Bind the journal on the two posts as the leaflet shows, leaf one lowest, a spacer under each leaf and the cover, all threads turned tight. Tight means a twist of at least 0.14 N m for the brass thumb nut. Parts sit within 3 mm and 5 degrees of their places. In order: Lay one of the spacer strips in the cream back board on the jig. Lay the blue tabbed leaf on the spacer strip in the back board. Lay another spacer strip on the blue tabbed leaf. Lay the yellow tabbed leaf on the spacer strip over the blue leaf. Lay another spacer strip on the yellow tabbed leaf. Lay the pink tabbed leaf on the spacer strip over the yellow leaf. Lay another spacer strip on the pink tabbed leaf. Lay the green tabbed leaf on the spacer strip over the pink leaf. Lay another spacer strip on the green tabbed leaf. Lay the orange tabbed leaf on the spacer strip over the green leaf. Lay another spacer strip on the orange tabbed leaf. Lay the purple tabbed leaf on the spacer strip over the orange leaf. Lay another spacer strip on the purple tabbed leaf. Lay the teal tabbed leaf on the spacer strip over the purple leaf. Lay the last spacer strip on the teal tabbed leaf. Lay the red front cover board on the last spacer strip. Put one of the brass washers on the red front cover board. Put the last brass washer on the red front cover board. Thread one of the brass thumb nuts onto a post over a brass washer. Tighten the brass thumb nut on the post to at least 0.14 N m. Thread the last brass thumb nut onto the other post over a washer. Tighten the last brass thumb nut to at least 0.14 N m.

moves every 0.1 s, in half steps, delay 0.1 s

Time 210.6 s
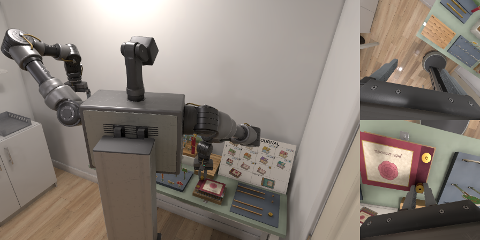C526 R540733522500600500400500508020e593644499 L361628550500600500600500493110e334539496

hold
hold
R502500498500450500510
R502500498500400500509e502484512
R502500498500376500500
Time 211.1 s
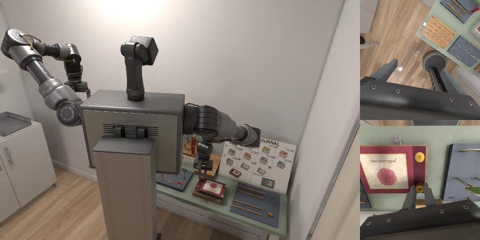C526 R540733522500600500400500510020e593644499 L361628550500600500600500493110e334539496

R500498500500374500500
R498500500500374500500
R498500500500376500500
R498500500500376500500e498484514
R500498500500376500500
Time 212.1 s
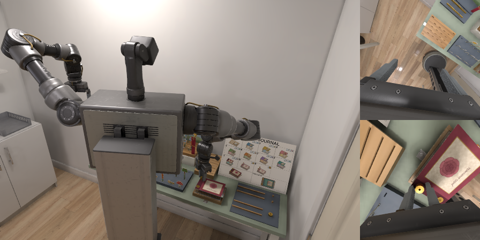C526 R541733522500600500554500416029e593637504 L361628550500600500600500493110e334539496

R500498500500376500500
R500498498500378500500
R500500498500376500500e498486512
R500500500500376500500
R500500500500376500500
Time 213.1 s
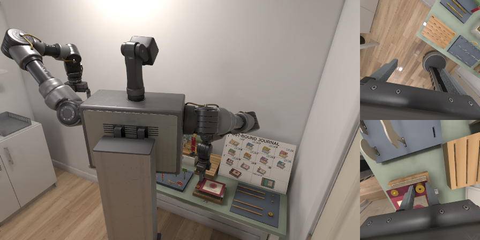C526 R540733522500600500534500594029e591629511 L361628550500600500600500493110e334539496

R500500500500392500483
R500500500498474500500
R500500500498564500500
R500500498500614500500e508510488
R500500498500626500500
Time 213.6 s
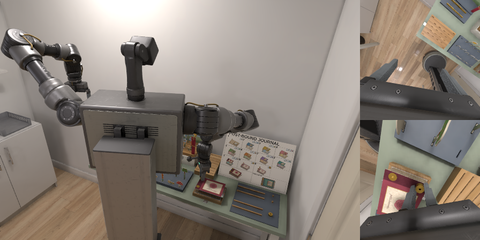C526 R541733522500600500489500599021e591628512 L361628550500600500600500493110e334539496

R500500498500626500500
R500500498500624500500
R500500498500624500500
R500500500500624500500e504510490
R502500500500624500500
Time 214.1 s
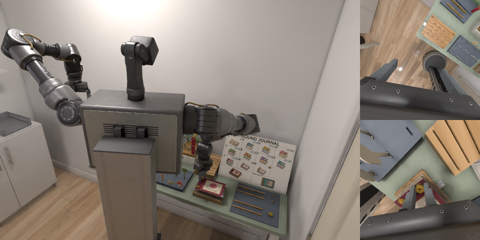C526 R540733522500600500585500552021e592632508 L361628550500600500600500493110e334539496

R502500500500624500500
R502500498500624500500
R502500498500624500500
R502500498500624500500e500510492
R502500498500624498500
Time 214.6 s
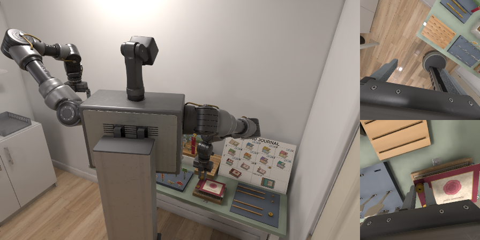C526 R540733522499600500584500447021e593636505 L361628550500600500600500493110e334539496

R502500500500626500500
R502500498500626500500
R502500498500624500500
R502500498500624500500
R500500498500624500500e498508494
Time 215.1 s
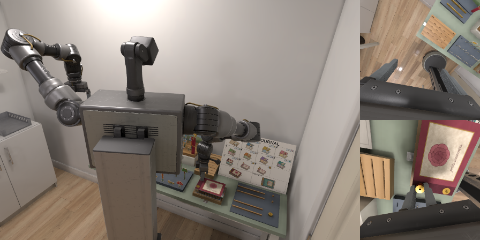C526 R540733522500600500489500401021e594639502 L361628550500600500600500493110e334539496

R500500500500624500500
R500500500500624500500
R500500500500626500500
R500500498500624500500
R500500500500616502500e500508494
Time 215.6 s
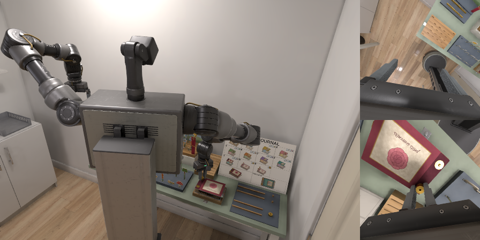C526 R541733522500600500406500466020e593643500 L361628550500600500600500493110e334539496

R500500500500576502500
R502500500500530500500
hold
hold
R502498500500454500510
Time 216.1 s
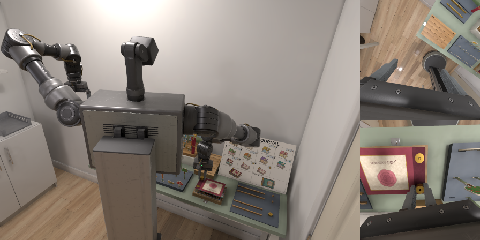C526 R540733522500600500402500521020e593644499 L361628550500600500600500493110e334539496

R502498500500406500508
R502498500500382500500
R500500500500382500500
R498500500500384500500e500484512
R498500500500382500500
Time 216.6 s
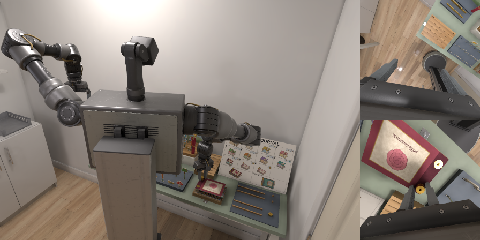C526 R541733521500600500409500459028e594642500 L361628550500600500600500493110e334539496

R500498500500380500500
R500500500500382500500
R500500500500382500500
R500500500500382500500e500486514
R500498500500382500500
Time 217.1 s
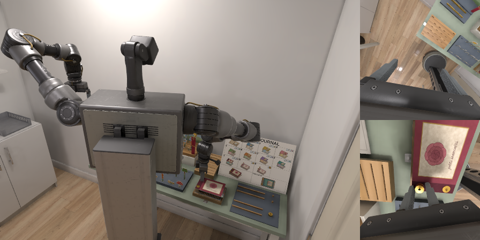C526 R541733522500600500492500400028e593639503 L361628550500600500600500493110e334539496

R500500500500382500500
R500500500500382500500
R502500498500384500500e500484510
R500500500500384500500
R500500500500396500484
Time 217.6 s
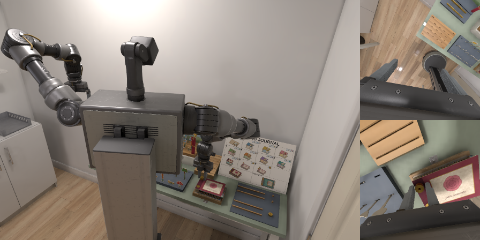C526 R541733522500600500589500454028e593635506 L361628550500600500600500493110e334539496

R500500500500456500500
R500498500500528502500
R500500498500582502500
R502500498500608500500e502508492
R502500498500618500500
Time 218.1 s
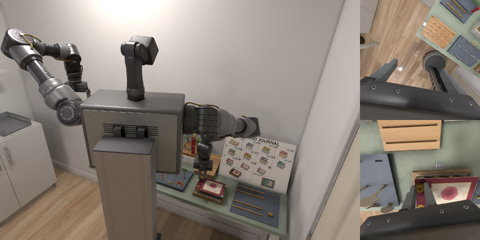C526 R540733522500600500595500469020e593635506 L361628550500600500600500493110e334539496

R502500498500614500500
R502500498500594500500
R502500498500568498500
R502500498500536498500
R502500498
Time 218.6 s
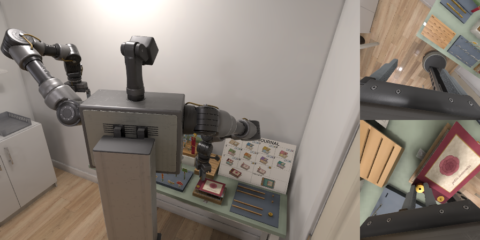C526 R540733522499600500541500409020e593638504 L361628550500600500600500493110e334539496

hold
hold
R502500498500500500510
R502500498500500500508
hold
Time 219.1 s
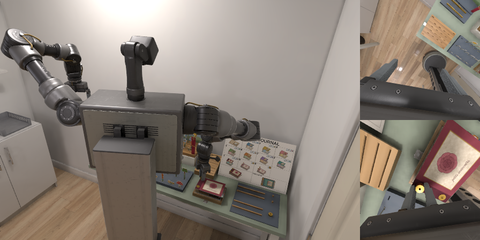C526 R541733522500600500531500405029e593638503 L361628550500600500600500493110e334539496

hold
R502490500
R504470496500498500500
R529464481500490500500
R567476456500480500500
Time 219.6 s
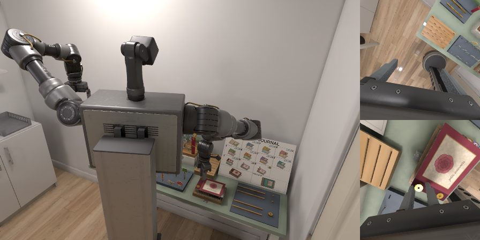C526 R541729521500600500532501405028e594637503 L361628550500600500600500493110e334539496

R602492435498470500500
R616498426500466500500e581452393
R618500424500464502500e572446386
R619502422500464500500e564442382
R616502426500464500503
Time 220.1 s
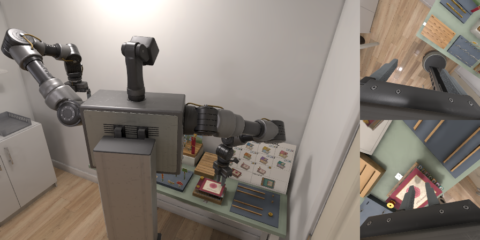C526 R569727504500600500557500418028e612626481 L361627549500600500600500493110e334539496

R616500426500462500500
R616500426500462500500
R618502424500464500500
R618502424500464500500
R616500426500464500500
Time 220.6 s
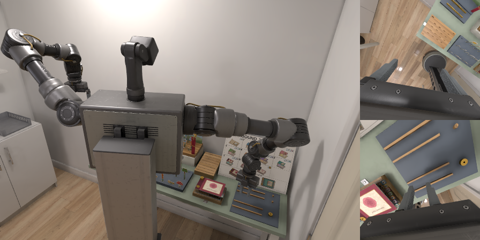C526 R599728485500600500580500441031e622611454 L361628549500600500600500493110e334539496

R612508432500468500500
R608524437500476500500
R590532451502484500500
R563532468
R535522483
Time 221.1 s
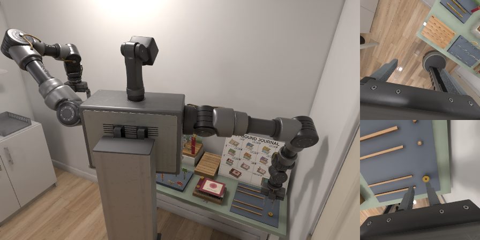C526 R626733469500600500592500460031e623605445 L361628550500600500600500493110e334539496

R512510494
hold
hold
hold
hold
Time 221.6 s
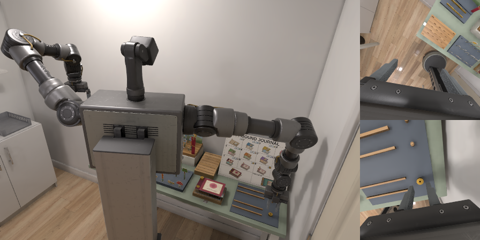C526 R629735468500600500592500460031e622606446 L361628550500600500600500493110e334539496

hold
hold
hold
R500500502
hold
hold
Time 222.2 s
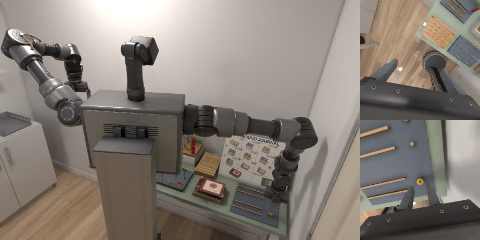C526 R629735468500600500592500460031e622607446 L361628550500600500600500493110e334539496

hold
R500512500
R500524500
R500534500
R502538500
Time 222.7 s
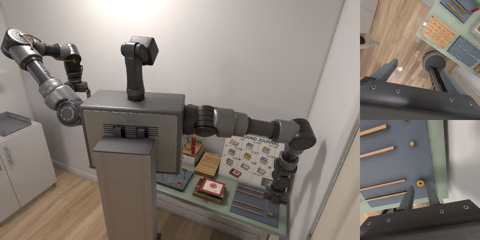C526 R629738468500600500592500460031e622609447 L361628550500600500600500493110e334539496

R500536502
R500528500
R500518500
R500510500
R500504500
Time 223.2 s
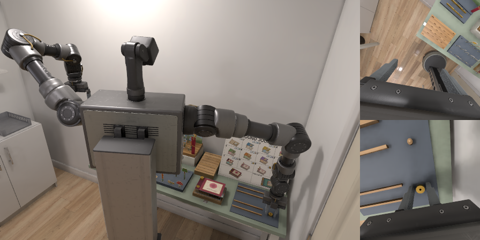C526 R629746468500600500592500460031e621615451 L361628550500600500600500493110e334539496

hold
hold
hold
R500500500500500500481
hold
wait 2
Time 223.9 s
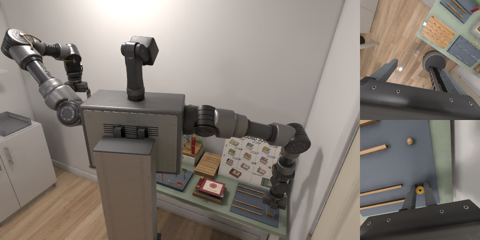C526 R629746468500600500592500460020e621616451 L361628550500600500600500493110e334539496

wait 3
R500496500
R500482500
R500456500
R486430506500488500500
R461414517500468500500
R429430528498442500500
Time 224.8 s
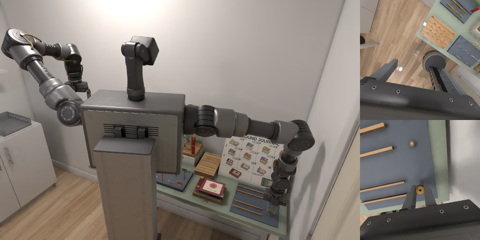C526 R628738469500600500593500463020e622609447 L361628550500600500600500493110e334539496

R401462541498416500500
R384492550498402502500
R382502554500398502500
R382504554500396502500e494542556
R382502552500398500500e490546570
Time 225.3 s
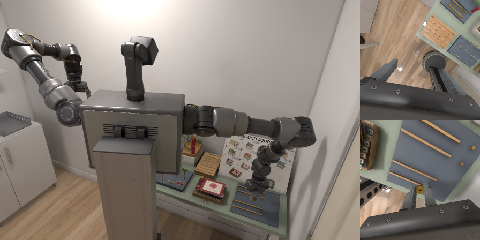C526 R603729479500600500594500534020e622607449 L361628550500600500600500493110e334539496

R380500554500398500500
R378502550500398500500
R378502552500398500500
R380502552498398500500
R382502552498398500500e442556622
